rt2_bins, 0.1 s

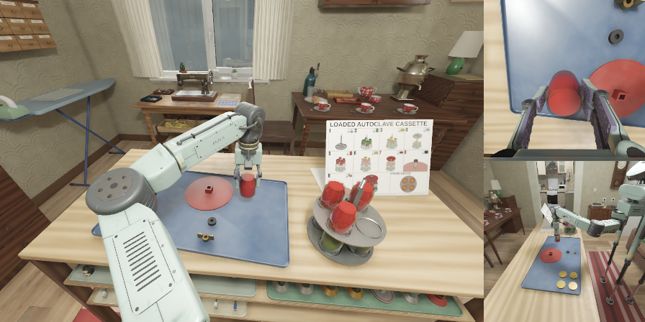R 765 23 107, 0 0 -100, -3 100 0, 56. Base. Camera 244 7 558, 82 6 -57, 7 -100 0

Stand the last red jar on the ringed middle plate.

0 124 123 147 128 128 128 155 128 128 128
